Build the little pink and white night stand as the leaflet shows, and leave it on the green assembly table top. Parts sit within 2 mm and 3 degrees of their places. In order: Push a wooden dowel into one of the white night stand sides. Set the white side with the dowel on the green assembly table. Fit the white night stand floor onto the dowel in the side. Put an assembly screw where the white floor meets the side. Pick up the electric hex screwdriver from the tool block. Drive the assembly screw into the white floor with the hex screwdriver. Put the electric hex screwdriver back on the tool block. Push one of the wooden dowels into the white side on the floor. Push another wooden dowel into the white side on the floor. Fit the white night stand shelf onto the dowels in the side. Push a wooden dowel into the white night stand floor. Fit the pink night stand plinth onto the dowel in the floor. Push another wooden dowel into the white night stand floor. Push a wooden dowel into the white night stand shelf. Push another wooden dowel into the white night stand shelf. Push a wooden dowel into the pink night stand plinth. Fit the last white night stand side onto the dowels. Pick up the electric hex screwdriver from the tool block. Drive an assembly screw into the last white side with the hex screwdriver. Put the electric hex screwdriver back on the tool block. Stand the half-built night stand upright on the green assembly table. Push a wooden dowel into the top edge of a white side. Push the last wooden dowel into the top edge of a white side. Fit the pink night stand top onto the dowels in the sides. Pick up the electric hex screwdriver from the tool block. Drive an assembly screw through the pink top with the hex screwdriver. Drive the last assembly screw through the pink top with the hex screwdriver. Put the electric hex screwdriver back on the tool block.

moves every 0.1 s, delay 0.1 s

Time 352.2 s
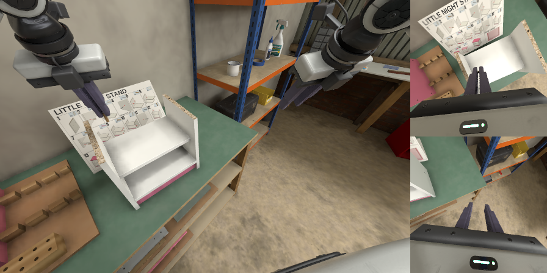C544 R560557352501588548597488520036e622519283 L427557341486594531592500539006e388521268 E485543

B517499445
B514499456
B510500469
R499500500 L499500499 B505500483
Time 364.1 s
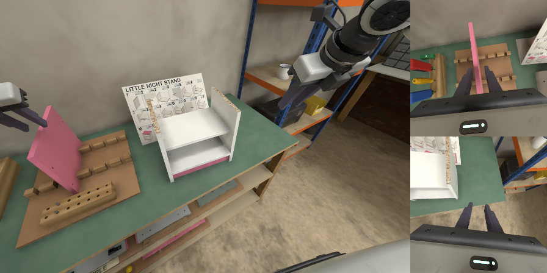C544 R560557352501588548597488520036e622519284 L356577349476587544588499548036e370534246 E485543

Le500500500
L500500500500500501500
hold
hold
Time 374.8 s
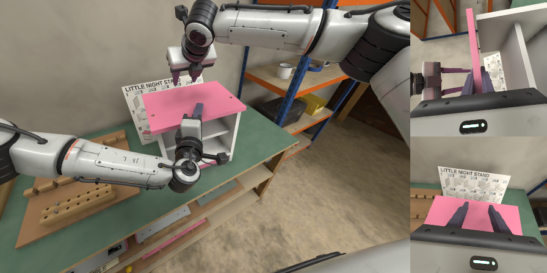C544 R477557392473571565592500539060e564512317 L493569365511499599500600501015e419537287 E485543

R498511503501500501460
R499510501500500501461 L500500500
R500509500e500501500
R500506499
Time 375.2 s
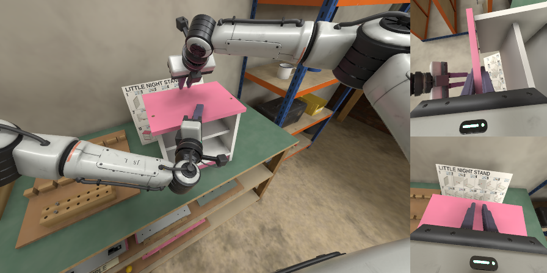C544 R477562393472571565592500539020e564514318 L493569365512498599499600502015e419537287 E485543

hold
hold
hold
hold
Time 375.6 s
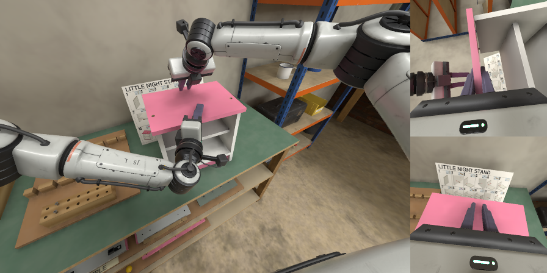C544 R477562393472571565592500539019e564513318 L493569365512498599499600502015e419537287 E485543

hold
hold
hold
R500506500 L500500500
R500511500 L500501500
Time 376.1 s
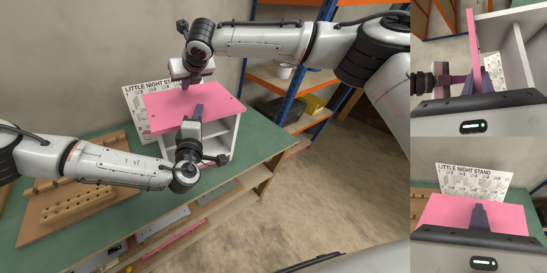C544 R477562393472570565592500539000e564514318 L493569365512498599499600502015e419537287 E485543

R500514500 L500502500
R500514500 L500502500
R500519500 L500502500
R500523500 L500502500
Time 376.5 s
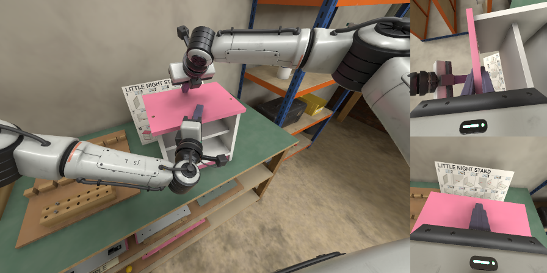C543 R476565393471569567592500539000e564516319 L493570366511499599500600501015e418537287 E485543

R502523500 L500502500
R503522500497500498500
hold
hold
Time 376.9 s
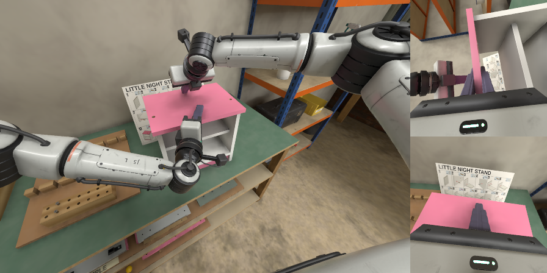C543 R476566394470567568592500540000e565516319 L493570366512500599500600500015e418537288 E485543

R503524499
R503525500
R502526500
R502528499
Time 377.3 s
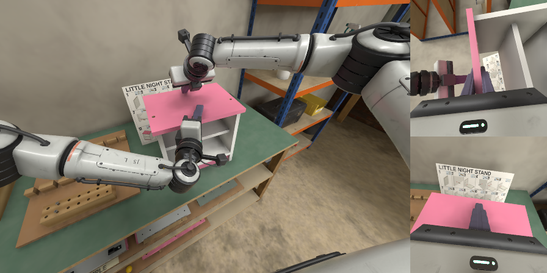C543 R476566394470566569592500540000e565517319 L493570366511500599500600500015e418537288 E485543

hold
hold
hold
R503510500 L500500500
R505493499e496489498 L500499500501500500521
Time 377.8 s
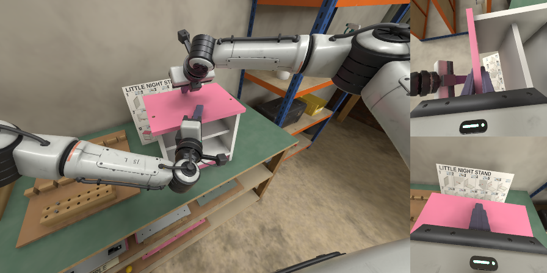C543 R476566394470567568592500540000e565516319 L493570366512500599500600500015e418537288 E485543

R508478497496501497500
R515465492498501498500
R528472485497501497500
R539482481496502496500
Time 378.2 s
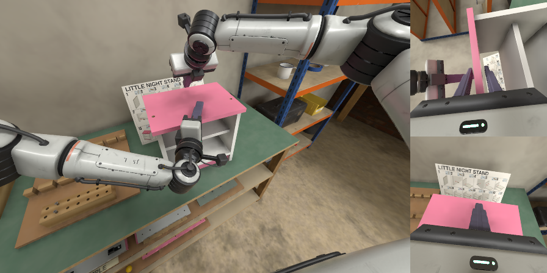C544 R484555390475572565592498538000e570510316 L493569365512499599500600501036e419537287 E485543

R544486479496502496500e534489488
R545486478496502496500e535488485
R546488477495503496500
R546490477495503496500 L501500497
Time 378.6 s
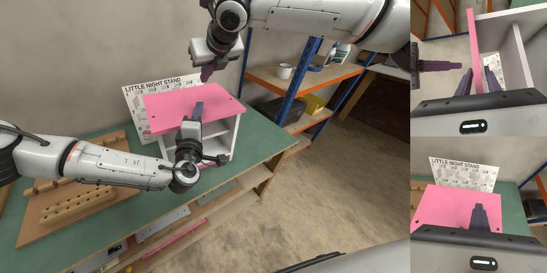C544 R503549380481577561593495535000e585506310 L493569365512499599500600501036e418537287 E485543

R546493477496503495500 L511501480e508501502
R546497477496503495500 L522501461e517505504
R547501476495503495500 L526500451e522507505
R547505476495502495500 L521498454499498499539e523509504
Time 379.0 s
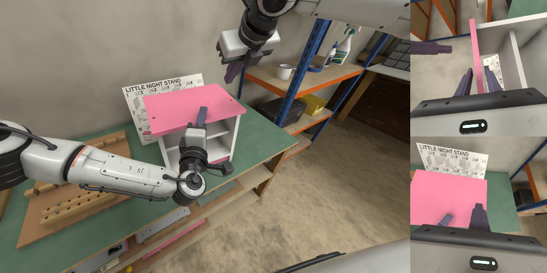C544 R521547371487581558594492532000e599507302 L499570354512499599500600501036e424539288 E485543

R546508477496502496500 L498487468495494496500e507501501
R546511477496503496500 L473476482491490493500e486490498
R545513477495503495500 L460471490488488492500
R545514478495503495500 L457469493488488492500
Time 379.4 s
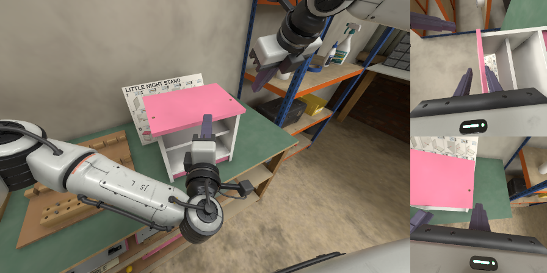C544 R541550361494584553595488530000e612512293 L495563341502509600507599491060e421536288 E485543

R545514478496502495500 L456469494488488492500
R542513479496502496500 L455470493489487491500
R525508487e511510487 L453472492489487491500e474488489
R508503496e503501495 L451475492489488492500e471480486
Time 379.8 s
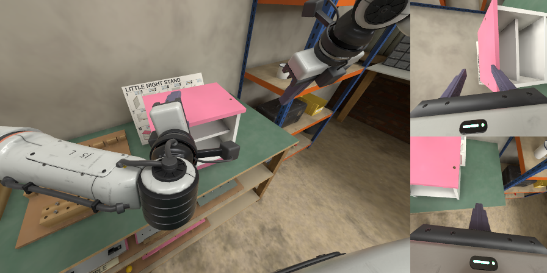C544 R559556352500588548595484528000e622519283 L476549338487528595523594476075e409532283 E485543

R500501500 L449478492491489493500e466469480
L448481491492490493500e462462471
L448483490493491493500e458461462
L447486490493491493500e459473459
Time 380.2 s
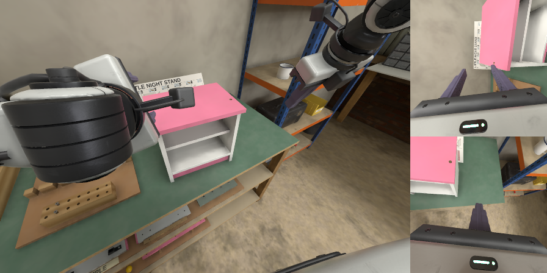C544 R560556351501588548595484528000e622519283 L450539334476544587539586468075e392516271 E485543

R499500500500500499500 L446489490493492493500e463491460
L450492491494493494500e467503464
L469496494
L490498498499498499500
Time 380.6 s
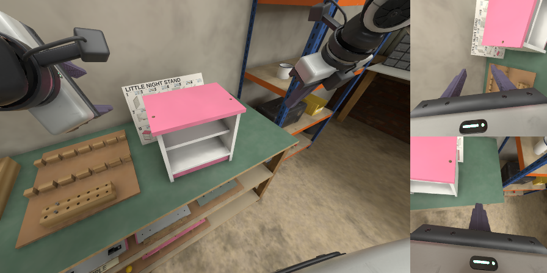C544 R560556351502588548595483528000e622518283 L431535330472553580550580465075e379515256 E485543

hold
hold
hold
hold
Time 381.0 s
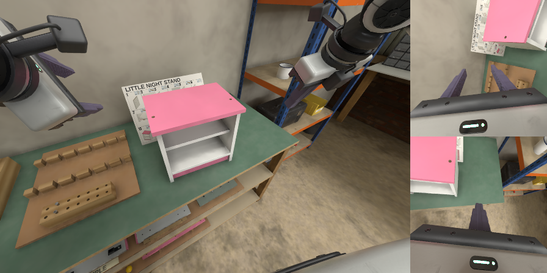C544 R560556351502588548595483528000e621518283 L431535330472553580550579465075e379515256 E485543

L500501500
L500502501
hold
hold
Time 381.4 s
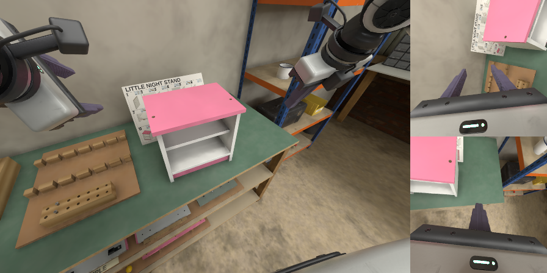C544 R560556351502588548595483528000e621518283 L431536330472553580550579465075e379515256 E485543

hold
R500500502 L492500494497497494500
R500500503 L484500488495494487500
R499500502 L479501486494492484500
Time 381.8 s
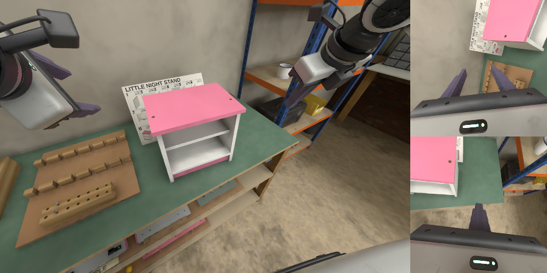C544 R560556352502588548595483528000e621518284 L427536327473558577559573465075e376516253 E485543

L477503486494492484500
L471505485494492484500
L464509484495491484500
L457513484497491485500
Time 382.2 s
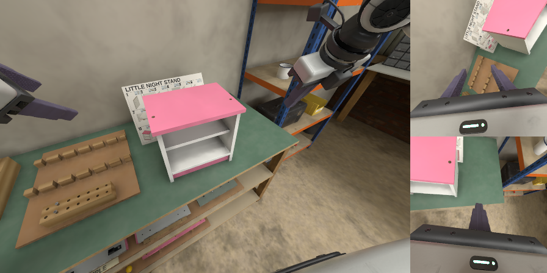C544 R560557352502588548595483528000e621518284 L414538321480571568579553468075e369521240 E485543

L453515484498491487500
L452516484498491488500
L452517485498491489500
L451517486499491490500
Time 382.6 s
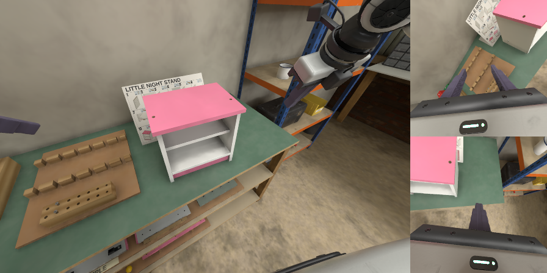C544 R560556352502588548595483528000e621518284 L391546313486576563592533480075e363529218 E485543

L451518486500491491500
L451518486500490492500
L451518486500490492500
L451519486500490492500
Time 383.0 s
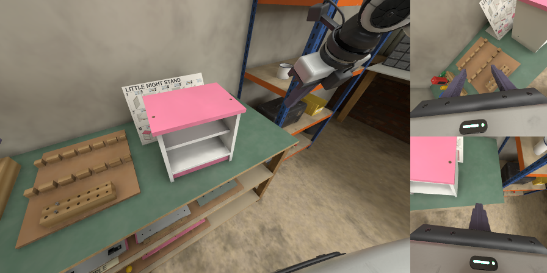C544 R560556352502588548595483528000e621518284 L372553308487578562597522492075e364532200 E485543

L451519486501490492500
L451519487502490493500
L451520487501490494500
L452522488501489494500e503502488
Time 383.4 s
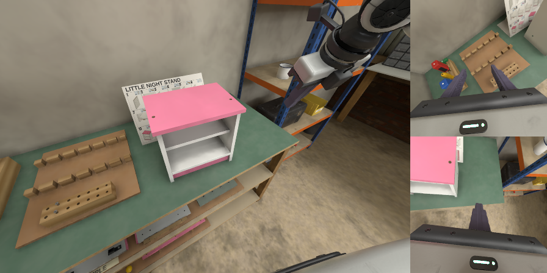C544 R560556352502588548595483528000e621518284 L350562302487578561599511507075e366532190 E485543

L452523489502488495500e502502490
R500500500 L452524490503487496500e502502491
L453526491504486498500
L453530492504485499500
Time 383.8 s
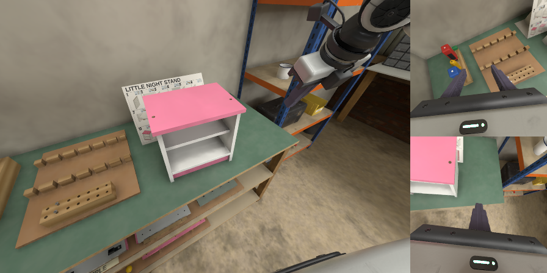C544 R560556352502588548595483528000e621518284 L327574297479576561596503529075e367532186 E485543

L454531493504484499500
L456531494504484500500
L459529495504485501500
L475518497503491501500
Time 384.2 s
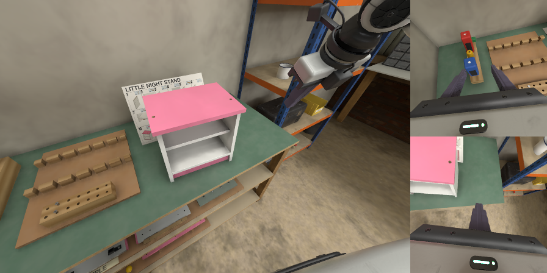C544 R560556352502588548595483528000e621518284 L310586294467573560588500548075e367532188 E485543

L492506500501496500500
L499501501500499500500
hold
L501500500
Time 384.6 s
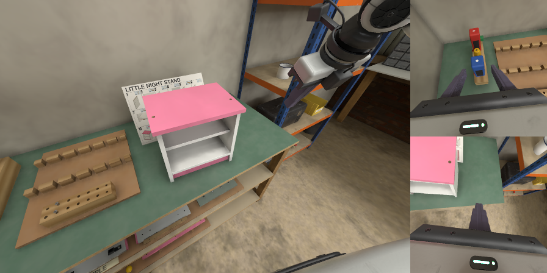C544 R560557352502588548595483528000e621518284 L307588294465572559586500550075e366533188 E485543

hold
L500501501
L497506505
L494512510
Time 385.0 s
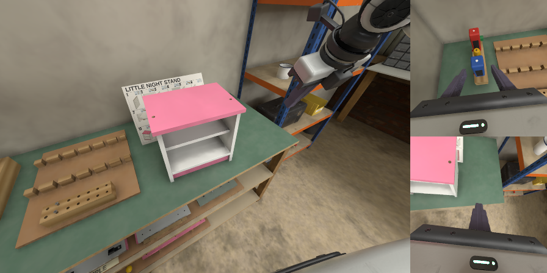C544 R560556352502588548595483528000e621518284 L306589296465572559586500550075e366533189 E485543

L491518515
L489522518
L489523519
L490522518
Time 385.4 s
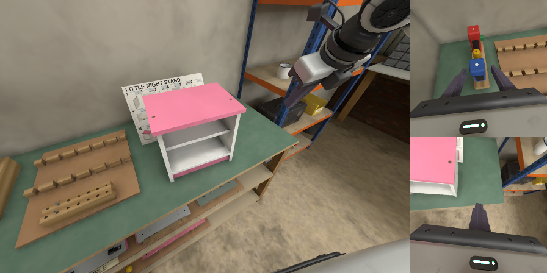C544 R560556352502588548595483528000e621518284 L302598303466573559586500550075e364536199 E485543

L493516513
L495509506
L498503502
hold
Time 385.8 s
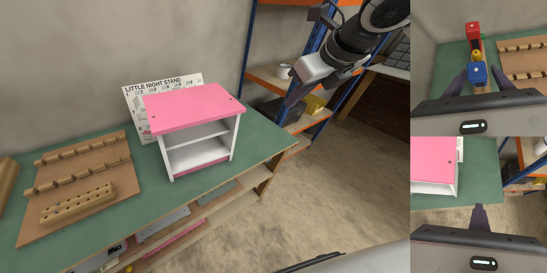C544 R560556352502588548595483528000e621518284 L300603306465573559586500550075e363537204 E485543

hold
L500500500500500500460
L500499500500500500460
L500499500500500500460
hold
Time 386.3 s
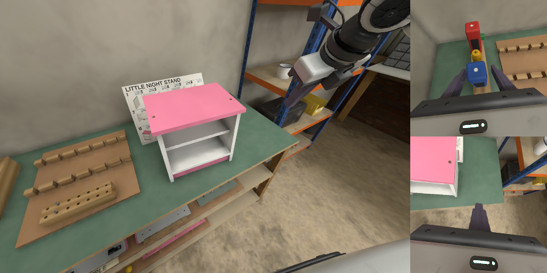C544 R560556352502588548595483528000e621518284 L300602306465573559586500550075e363537204 E485543

hold
hold
L499500500500500500460
L500500500500500500460
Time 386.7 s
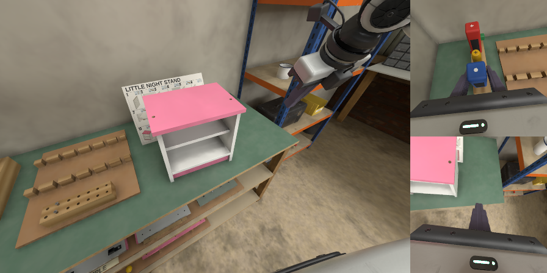C544 R560556352502588548595483528000e621518284 L300602306465573559586500550042e363537204 E485543

L500501500500500500490
L500501500500500500490
L500501500500500500490
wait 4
L500482500
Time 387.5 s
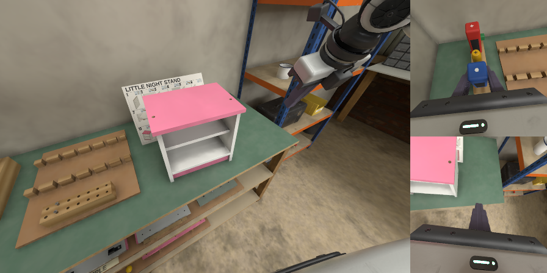C544 R560557352502588548595483528000e621518284 L300602306465572560586500550042e363537204 E485543

L500463500
L500452500
L503454500500501500500
L517466500500505500500
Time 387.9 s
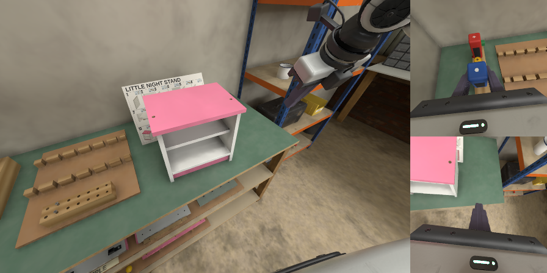C544 R560556352502588548595483528000e621518284 L301588306466573559586500550042e363535202 E485543

L534479501500511500500
L548489501501515500500
L555495501501517500500
L558499500500518500500
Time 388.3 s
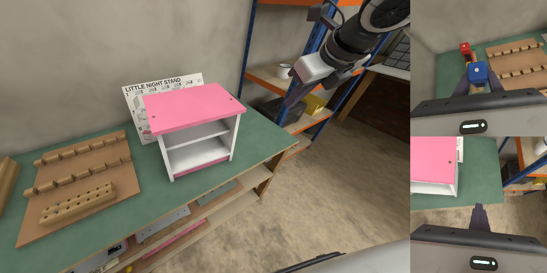C544 R560556352502588548595483528000e621518284 L317580306476573564594500535042e365533194 E485543

L558499501500518500500
L558499501500518499500e503501487
L558499500500519499500e502502490
L558499499500519500500e502500492
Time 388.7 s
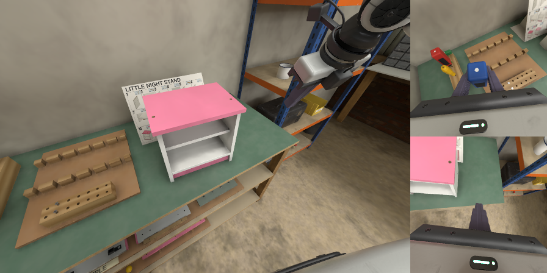C544 R560556352502588548595483528000e621518284 L342579306494573568600500509042e367532188 E485543

L558498499500518500500e501500493
L558499499500518499500
L555501499500517499500
L539509499500512500500
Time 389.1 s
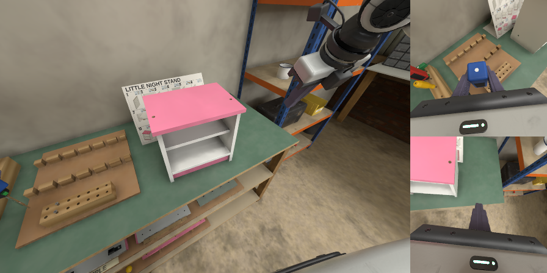C544 R560556352502588548595483528000e621518284 L370580306515573567598500479042e367533186 E485543

L522514500500507500500
L509510500
L503504500
hold
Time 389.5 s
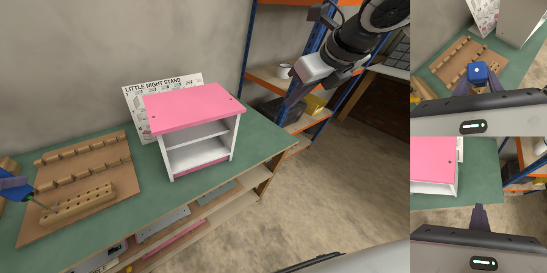C544 R560556352502588548595483528000e621518284 L376584306519573566596500472042e367533186 E485543

hold
hold
L500502500
L501504500500500499500
L501505500
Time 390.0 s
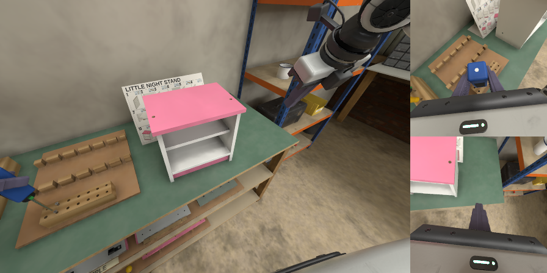C544 R560556352502588548595483528000e621518284 L376585306519573566596500473042e367533187 E485543

L500504499
L500502499
hold
hold
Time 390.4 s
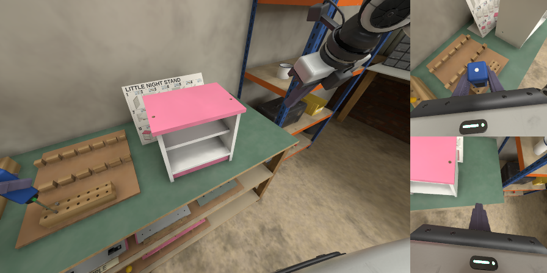C544 R560556352502588548595483528000e621518284 L376587306519573566596499473042e367533187 E485543

hold
hold
L500498500
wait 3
L501500500
L501502500
